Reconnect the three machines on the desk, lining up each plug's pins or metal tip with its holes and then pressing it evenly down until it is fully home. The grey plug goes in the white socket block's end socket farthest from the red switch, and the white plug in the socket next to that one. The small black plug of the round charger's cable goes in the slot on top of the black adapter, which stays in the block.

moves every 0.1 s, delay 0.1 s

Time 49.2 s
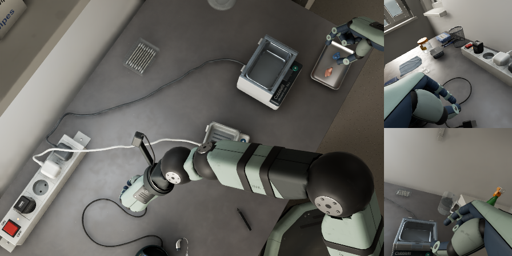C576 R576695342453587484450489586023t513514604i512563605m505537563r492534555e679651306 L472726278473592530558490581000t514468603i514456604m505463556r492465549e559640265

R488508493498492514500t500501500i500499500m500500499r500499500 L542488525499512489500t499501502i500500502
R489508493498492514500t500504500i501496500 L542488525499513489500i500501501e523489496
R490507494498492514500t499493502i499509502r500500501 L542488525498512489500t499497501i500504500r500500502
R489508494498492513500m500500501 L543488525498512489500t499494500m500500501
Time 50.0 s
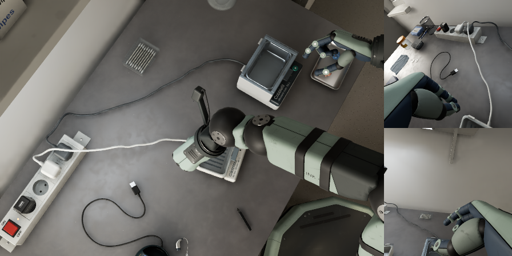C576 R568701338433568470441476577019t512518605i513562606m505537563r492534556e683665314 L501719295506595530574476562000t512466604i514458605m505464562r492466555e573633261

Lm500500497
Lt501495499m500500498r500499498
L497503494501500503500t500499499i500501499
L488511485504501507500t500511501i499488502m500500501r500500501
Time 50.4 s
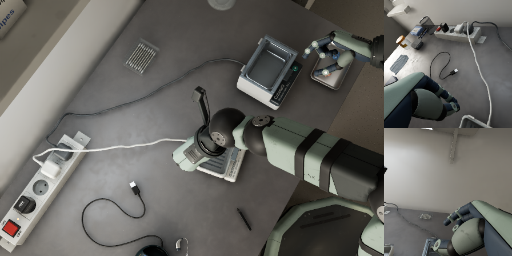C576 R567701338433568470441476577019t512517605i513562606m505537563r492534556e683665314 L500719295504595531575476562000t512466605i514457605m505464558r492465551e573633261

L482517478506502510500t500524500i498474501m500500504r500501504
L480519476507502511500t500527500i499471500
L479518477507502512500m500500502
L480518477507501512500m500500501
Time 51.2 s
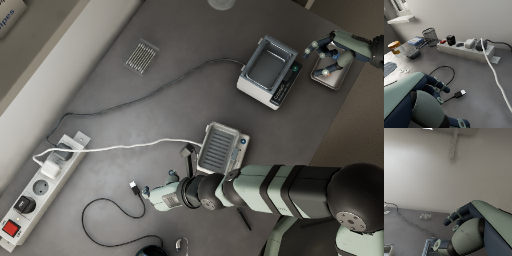C576 R567701338433568470441476577019t512517605i513562606m505537563r492534556e683665314 L481736276477584549583491555037t512495604i513427605m505464562r492466555e557638262

L480519478507502511500
L480518478507502511500
L485513483506501509500
L493505491
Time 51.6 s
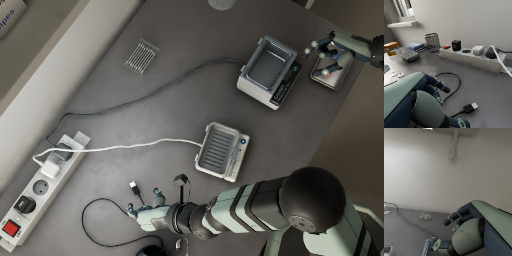C576 R567701338433568470441476577019t512517605i513562606m505537563r492534556e683665314 L472743267466575557585499552037t512495604i513427605m505464562r492466555e543646261

hold
L502498500500500501500
hold
hold
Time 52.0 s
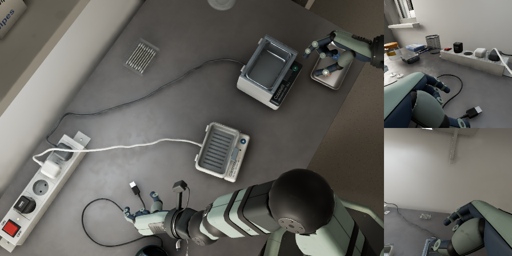C576 R568701338433568470441476577019t512517605i513562606m505537563r492534556e683665314 L472744267465574557585500552037t512495604i513427605m505464562r492466555e542647261

L499504502t501496500i500504500
L498509504500499500500t501492500i500507500
L498511506500498500500t500495500i500506500
L498511506500498500500t500496500i500505500
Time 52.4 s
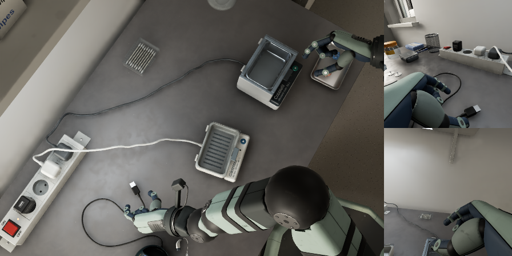C576 R567701338433568470441476577019t512517605i513562606m505537563r492534556e683665314 L471747269464574557584500554029t513489604i513432605m505464562r492466555e541650263

L498510505500498500500t500497500i500505500
L498509504t500497500
L498508505t500496500
L498507505t500498500i500502500
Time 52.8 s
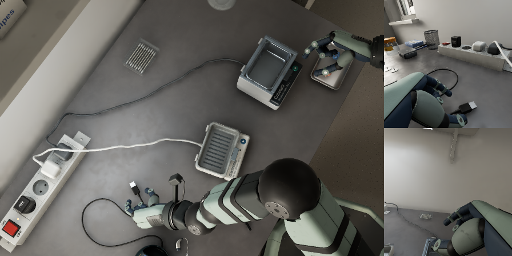C576 R567701338433568470441476577019t512517605i513562606m505537563r492534556e683665314 L470752271463574556583500555023t513486604i513437605m505464562r492466555e539655266

L498506504t500494499i500507499m500500499r500500499
L498506504t500499500i500501500m500500501r500500501
L498505504i500499500
L498505504m500500501r500500501
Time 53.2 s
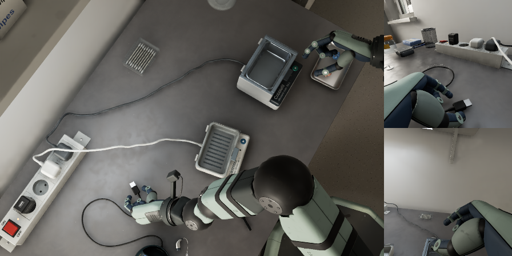C576 R567701338433568470441476577019t512517605i513562606m505537563r492534556e683665314 L468755273463574556584500555019t513484604i513439605m505464563r492466556e538658268

L499503503
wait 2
Lt500498500i500501500
Lt500495500i500504500
hold
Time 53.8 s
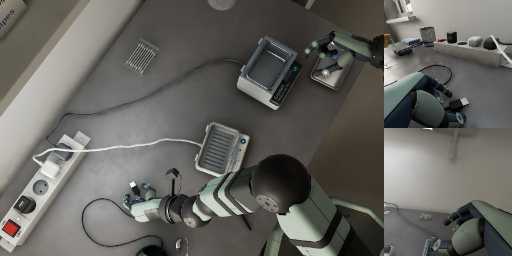C576 R567701338433568470441476577019t512517605i513562606m505537563r492534556e683665314 L468756274463574556583500555020t513484604i513438605m505464563r492466556e538659268

Lt500495500i500504500
Lt499496500i499504500
Lt499496500i499504500
Lt499496500i500504500
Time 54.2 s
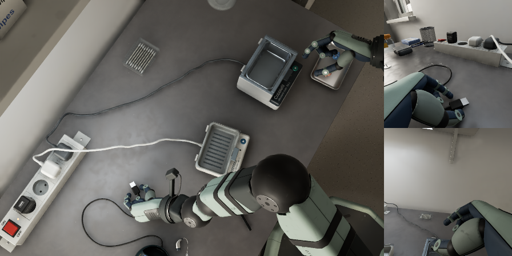C576 R567701338433568470441476577019t512517605i513562606m505537563r492534556e683665314 L468756274463574556583500555012t513478605i513443605m505464563r492466556e538659268

Lt500496500i501505500
Lt500496500i501505500
Lt499495500i500505500
Lt499495500i500505500
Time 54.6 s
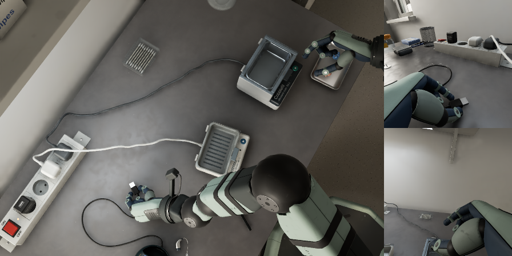C576 R567701338433568470441476577019t512517605i513562606m505537563r492534556e683665314 L468756274463574556584500555006t513474605i513448606m505464563r492466556e538659268

Lt500496499i500504499m500500499r500500499
Lt500492497i501508497m500500498r500500498
Lt501490496i502510496m500500497r500500497
Lt500494498i501506498
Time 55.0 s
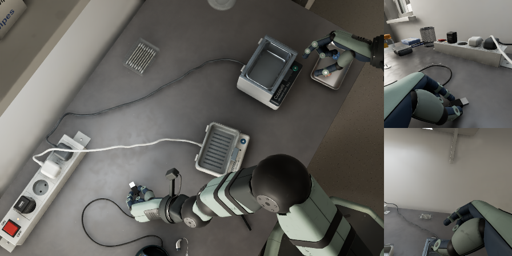C576 R567701338433568470441476577019t512517605i513562606m505537563r492534556e683665314 L468756274463574556584500555004t513473605i513449605m505464562r492466555e538659268

Lt500496499i501503499m500500497r500500498
Lm500500497r500500498
Lr500500498
Li500504499m500500498
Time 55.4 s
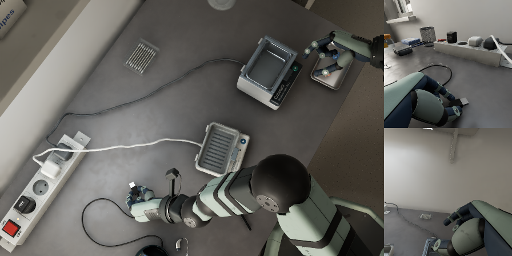C576 R567701338433568470441476577019t512517605i513562606m505537563r492534556e683665314 L468756274463574556583500555004t513473604i514449605m505463558r492466552e538659268

R501499499500500501500 L501497499
R497502497499497505500 L502487500r500499499
R493505495499495509500 L505474503500502499500
R492507495499494511500 L511464509498507497500e519468488
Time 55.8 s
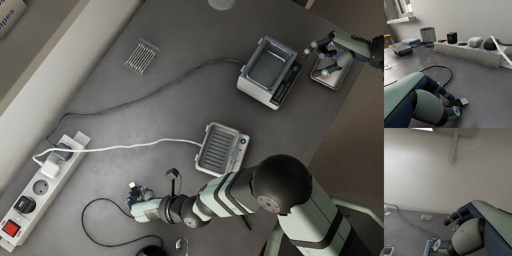C576 R566702337431564467440474576019t512517605i513562606m505537563r492534556e683669316 L468752274464575556584500555004t513473604i513449605m505463557r492466550e540654266

R491506495498493512500 L516460513496512495500e524464483
R490506495498493512500 L521461516496515493500e525465479
R490507495499494511500 L523465517496515493500i501505498
R490507494499494511500 L526472518496515493500
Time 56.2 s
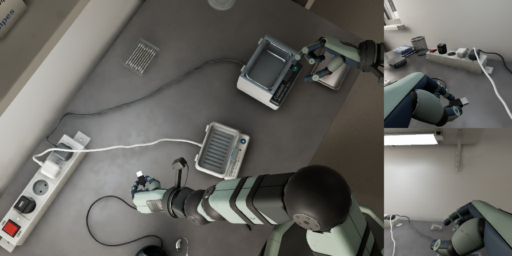C576 R561704335424551459438465570019t512517605i513562606m505537563r492534556e680681319 L476736281480580557592495539004t513473604i513449605m505463557r492465550e551639258

R490507494498493511500 L529478520496515493500i501504499
R490507495498493511500 L531482520496516493500
R490507495498493512500 L532483521496516493500
R490507495498494512500 L532484521496515492500
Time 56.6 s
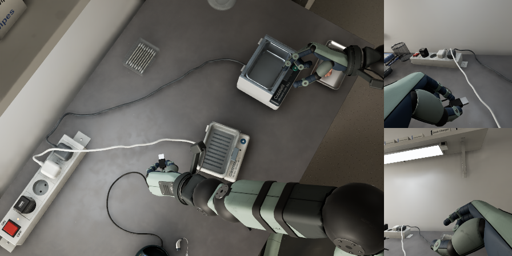C576 R556707332422537450437457565019t512517605i513562606m505537563r492534556e675692320 L489727289501584554598487518005t513473604i513449605m505463557r492465550e560632252

R490507495498494511500 L532484521496515492500
R490507495499493511500 L532484520496516493500
R490507494499493511500 L532484521496516493500
R489507494498494512500 L531484521496515493500
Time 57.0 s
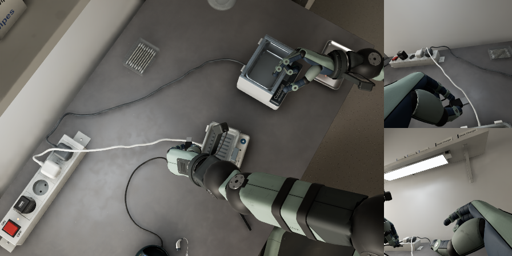C576 R551710330423523441439448560019t512517605i513562606m505537563r492534556e666705317 L503721299523586546597477496004t513473604i513449605m505463557r492465550e566628249

R489506495498494512500 L532484521496515493500
R489506495498493511500 L533485521496516493500
R491506494498494510500 L532485521495516493500t500494498i500506498
R495505495499497506500 L532484522495515492500t501493498i501507498m500499499r500500499
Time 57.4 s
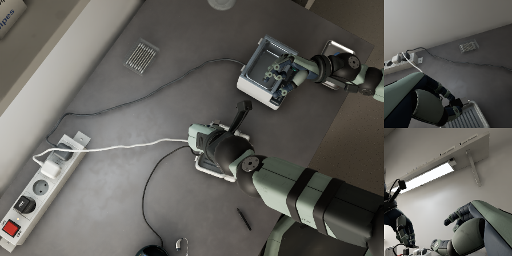C576 R546712328426508433443440556019t512517605i513562606m505537563r492534556e652717309 L518715308541585532591466476004t513473604i513449605m505463557r492465550e569627248

R499501498500499503500 L531485520496514493500t501494498i501506498
L520491512498509496500t501493498i501507498
R502499499 Lt500495499i500506499m500500499r500499499
Li500505499
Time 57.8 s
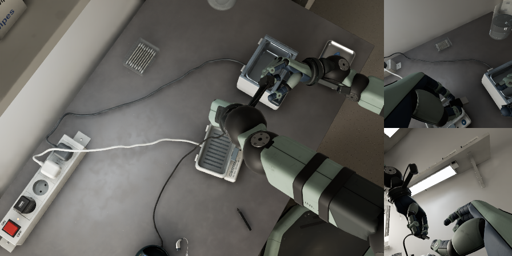C576 R545713328427504432444438555019t512517605i513562606m505537563r492534556e649718306 L528710315552583520583458463004t513473604i513449605m505463556r492465549e569627248

L500499499
Lt501495499m500500501r500500501
Lr500501501
R503498498
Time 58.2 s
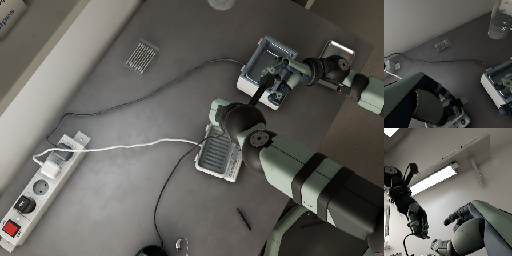C576 R545713328427505432444438555019t512517605i513562606m505537563r492534556e649718306 L528710315552583520583457463005t513473604i513449606m505463555r492464549e569627248

R504497498
hold
hold
R501499498
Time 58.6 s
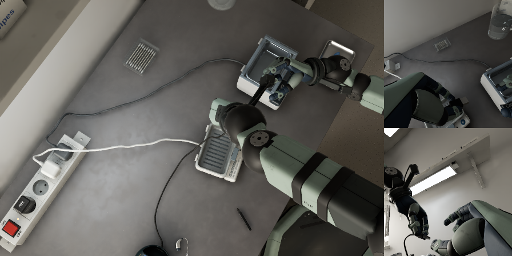C576 R546713327427505432444438555019t512517605i513562606m505537563r492534556e650718307 L528710315552583521583457463005t513473605i513449606m505463556r492465550e569627248

hold
hold
L504499500496494500500
L506500500493488499500
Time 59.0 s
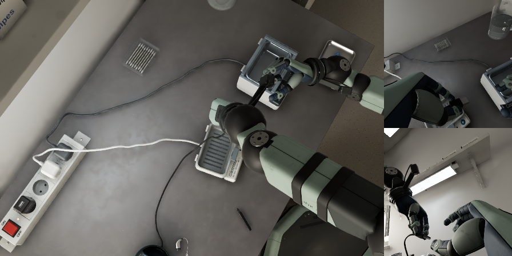C576 R545713327427505432444438555019t512517605i513562606m505537563r492534556e650718307 L528710315552583521583457464005t513473605i513449606m505463556r492465550e570627249

L507500501491485499500
L507500500491485500500
L507500500491486500500
L507500500491486499500
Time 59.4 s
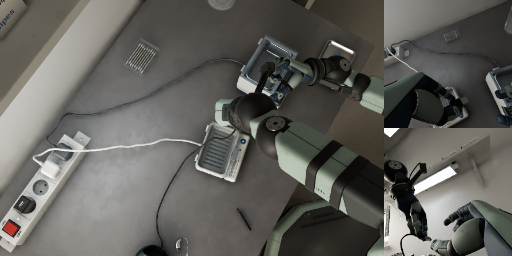C576 R546713327427505432444438555019t512517605i513562606m505537563r492534556e650718307 L530710315549585521587453489005t513473605i513449606m506463556r492465550e575628252

L507500501491485499500
L506500501491486500500
L507500501491486500500
L507500501492486499500
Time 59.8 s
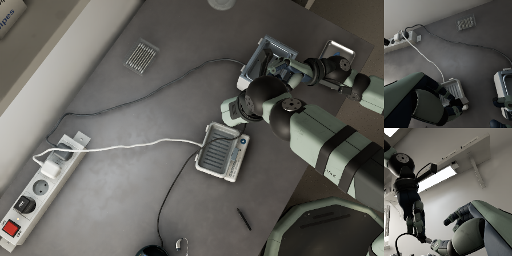C576 R545713327427505432444438555019t512517605i513562606m505537563r492534556e650718307 L533711316545587519586452514005t513473605i513449606m506463556r492465550e577630256

L507500500492486499500
L506500500492487499500
L504499500495491500500
L502499500498497500500
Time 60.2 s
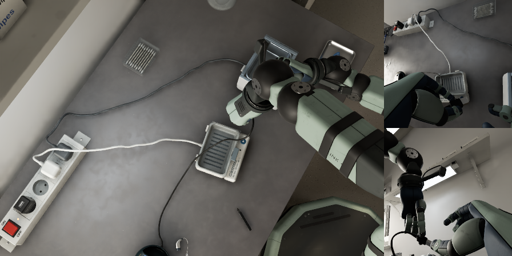C576 R545713327427505432444438555019t512517605i513562606m505537563r492534556e650718307 L535711316543588518580453537005t513473605i513449606m506463556r492465550e577631259

L502499499
hold
hold
Lt499495499
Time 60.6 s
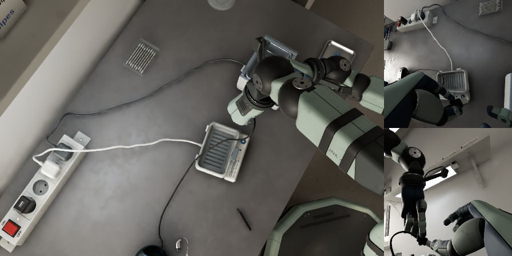C576 R545713327427505432444438555019t512517605i513562606m505537563r492534556e650718307 L535711316543588518580453538005t513473605i513449606m506463556r492465550e577631259

R500500494
R495501486499501499500
R492501482499502499500
R490500484
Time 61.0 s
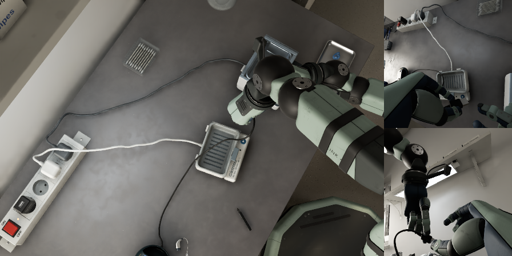C576 R543714323426505433445439557019t512517605i513562606m505537563r492534556e651718308 L535711316543588518580453538005t512473605i513449606m506463556r492465550e577631259

R490500486
R489500487
R492499490
hold
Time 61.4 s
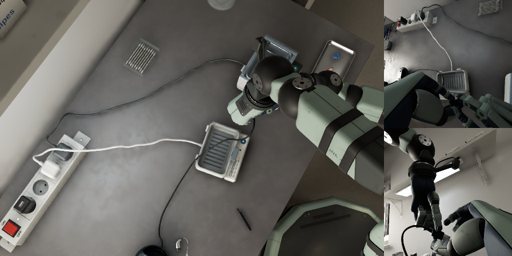C576 R538714318426505433445439557019t512517605i513562606m505537563r492534556e648718306 L535711316543588518580453538005t512473605i513449606m506463556r492465550e577631259

hold
Rt500504500i500497500 Lt502495498
Rt500508500i500494500
hold
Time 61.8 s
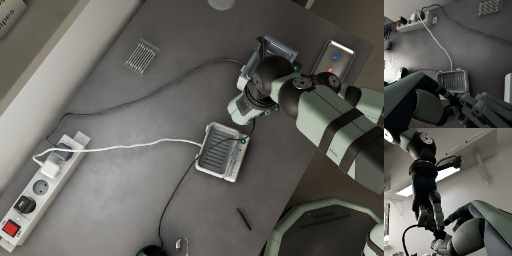C576 R538714318426505433445439557015t512520605i513560606m505537563r492534556e648718306 L535711316543588518580453538005t513473604i513449606m506463556r492465550e577631259

Rt500506500i500494500
Rt500506500i500494500
Rt500506500i500494500
Rt500506500i501494500
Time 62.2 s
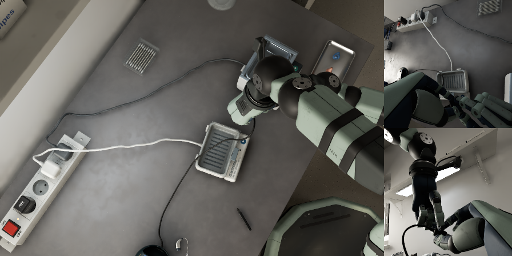C576 R538714318426505433445439557004t512528605i513552606m505537563r492534556e648718306 L535711316543588518580453538005t513473604i513449606m506463556r492465550e577631259

Rt500506500i501494500
Rt500501500i501494500 Lt500496499
Rt500500499i500493499
Rt500506498i500495498m500500499
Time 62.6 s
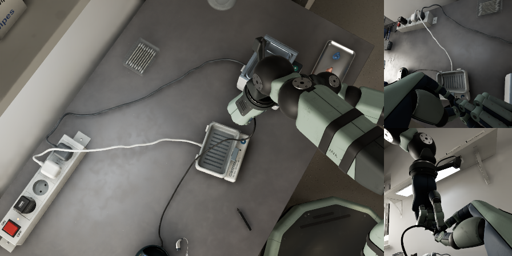C576 R538714318426505433445439557000t512529605i513548606m505537563r492534556e648718306 L535711316543588518580453538005t513473604i513449606m506463556r492465550e577631259

Rt501512497i501492497m500500498r500500498
Rt501513496m500500497
Rt501512497r500500497
Rt501510497m500500497
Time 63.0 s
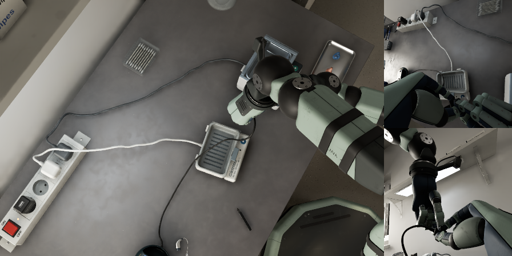C576 R538714318426505433445439557000t512532605i513547606m505537560r492534554e648718306 L535711316543588518580453538005t513473604i513449606m506463556r492465550e577631259

Rr500500498
R501499499m500500497r500500498
hold
Rm500500497r500500498
Lt500497500i501504499
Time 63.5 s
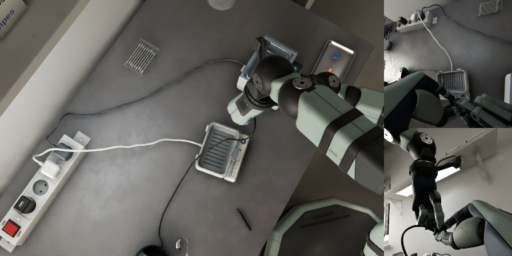C576 R538714318426505433445439557000t512531605i513547606m505537557r492534551e648718306 L535711316543588518580453538005t513473604i513449606m506463556r492465550e577631259

Lt500499500i500501500
Rm500501498r500501498 Lt500501500i500499500
hold
Lt500501500i500499500
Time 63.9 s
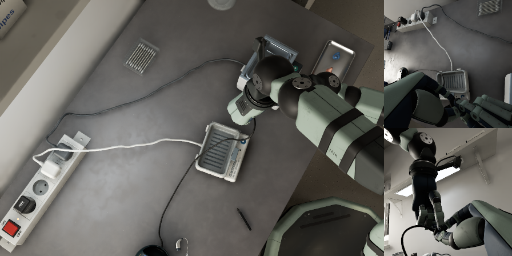C576 R538714318426505433445439557000t512532605i513548606m505538554r492535549e648718306 L535711316543588518580453538006t513474604i513447606m505463556r492465550e577631259

Lt500501500
Lt500504500i499497500
Lt500507500i499492499m500500502r500500502
Lt500510500i500490499m500501503r500501504
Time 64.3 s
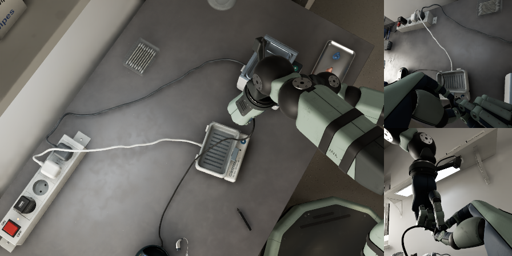C576 R538714318426505433445439557000t512532605i513548606m505538554r492535548e648718306 L535711316543588518580453538011t513478604i512444606m506463556r492465550e577631259

Lt500510500i500490500m500501504r500501504
Lt500506500m500501503r500501503
Lm500500503r500500502
Lt500501500i500499500
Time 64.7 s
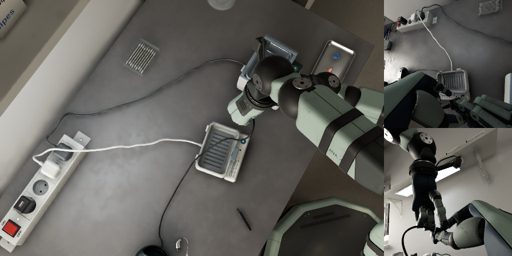C576 R538714318426505433445439557000t512532605i513548606m505538554r492535548e648718306 L535711316543588518580453538024t513486604i512435606m506464561r492466554e577631259

R502499499 Lr500500501
hold
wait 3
Le490499497
Le484498494
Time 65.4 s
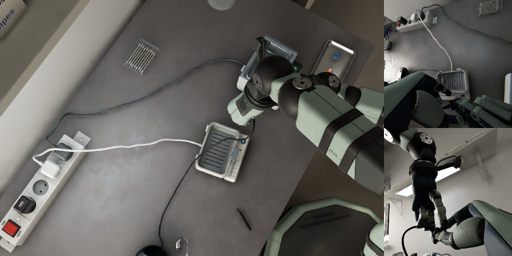C576 R538714318426505433445439557000t512532605i513548606m505538554r492535548e648718306 L535711316543588518580453538025t513487604i512435605m506464562r492466555e576631259

Le483499495
Le484501497
Le484502497
Le483503498
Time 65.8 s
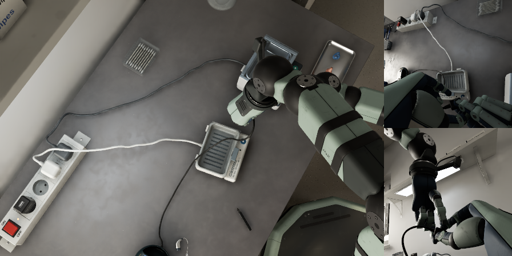C576 R538714318426505433445439557000t512532605i513548606m505538554r492535548e648718306 L535711316543588518580453538025t513487604i512435605m506464562r492466555e569630255

L500497499501500501500e484502497
L497490496505498503500e490496489
R502499498498501500500 L495483492509496505500
R502499497493503498500 L495480490511495506500
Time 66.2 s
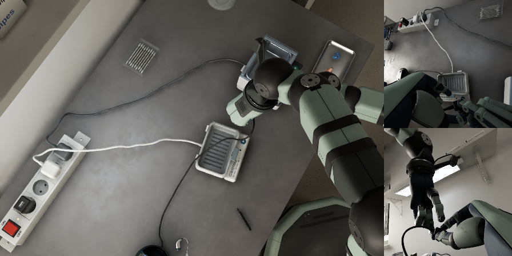C576 R538714318426504433445440558000t512532605i513548606m505538554r492535548e649718306 L533708315539588525580454537025t513487604i512435605m506464562r492466555e565628249

R503499497488506495500 L497483490511495506500
R503500499486508494500 L499488491511494505500e494495476
R502500499486507494500 L501494493510495505500e469504476
R501500498486507495500 L502497494510496505500e443517479
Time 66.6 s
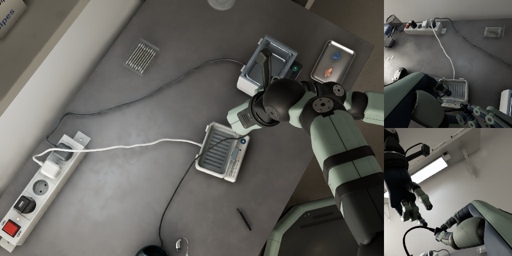C576 R539714318419498441447457573000t512532605i513548606m505538554r492535548e656717310 L532702312530586542581454536025t513487604i512434605m506464562r492466555e559626237

R501500497487507495500 L502498493509496505500e448520484
R502500497487507495500 L502500493509495505500e466516489
R504499498487507495500 L505501495510495506500e476513492
R504499498486507494500 L506503496511495506500e481512495
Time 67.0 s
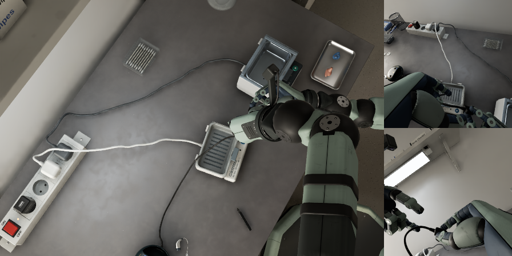C576 R538714317413494451453477585000t512532605i513548606m505538554r492535548e660717312 L532702310520580556582455535025t513487604i512434605m506464562r492466555e542634230

R502500498485507494500 L506504497511495506500e485511497
R501499497485507494500 L505505498511495505500e491508499
R502500497486508494500 L504506499510495505500e496503501
R502498498486508494500 L504504499507496503500
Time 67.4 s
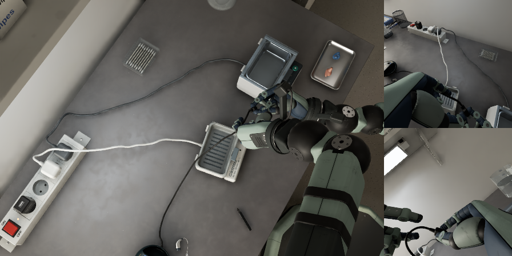C576 R539714317408493462462501593000t512532605i513548606m505538554r492535548e662716313 L534705310509571570583456534025t513487604i512434605m506464562r492466555e537637229

R502499498486507495500e499502499 L503501499503498501500
R501499498490505496500
hold
hold
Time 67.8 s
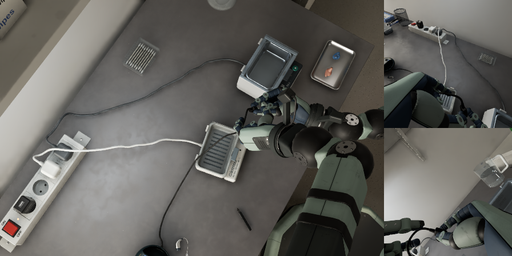C576 R539714316405494470470516594000t512532605i513548606m505538554r492535548e662717313 L534705310507569572583456534025t513487604i512435605m506464562r492466555e537637229

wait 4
L500500499500500501500
hold
L501500499
hold
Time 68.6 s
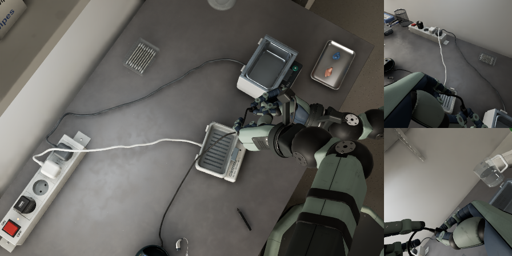C576 R539714317405494470470516594000t512532605i513548606m505538554r492535548e662717313 L534705310507570571583457535025t513487604i512435605m506464562r492466555e538637229

hold
L502503500505497498500
Rt503509497i502491497r500501500 L503508501510493496500
L503510501511491496500
L503509503509492497500
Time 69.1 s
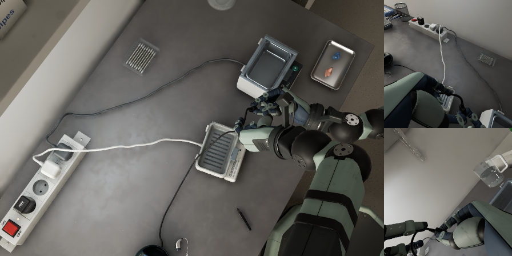C576 R539714316405494470470516594000t512532605i514548606m505538554r492535548e662717313 L534707311504563578579450536025t513487604i512434605m506464562r492466555e536638230

L503508505506496498500
L502506507
L501506507
L501505507
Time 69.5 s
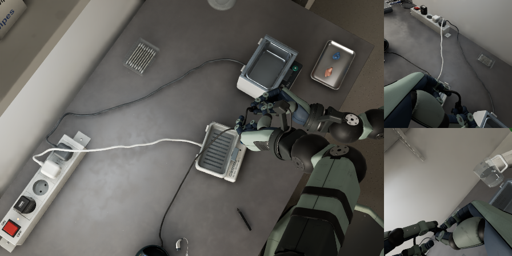C576 R539714317405494470470516594000t513532605i514548606m505538554r492536548e662717313 L535711314501557582576446536025t513487604i512435605m506464562r492466555e535639234

L502503504
L502500501
R501499499
Lt500498500i500502500
